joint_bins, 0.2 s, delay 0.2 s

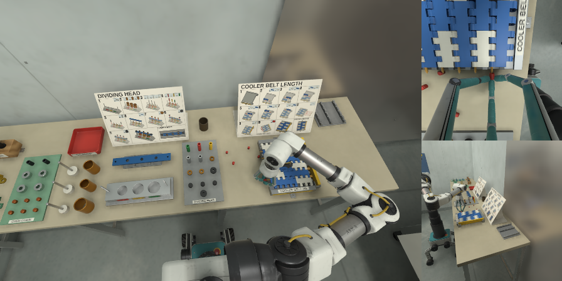R joints 47 72 -47 124 -102 98 76, 365 -297 33, 0 -3 -100, -87 50 -2, 4, tips 0 -11 199, 11 6 199, -1 0 198. Torso joints 369. Base. Head -6 60. Camera 65 -17 998, 49 -5 -87, -10 -99 -1

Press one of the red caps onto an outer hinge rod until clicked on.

127 131 128 128 129 125 118 0 128 128 128 128 128 128 128 128 128 128 128 128 128 128 128
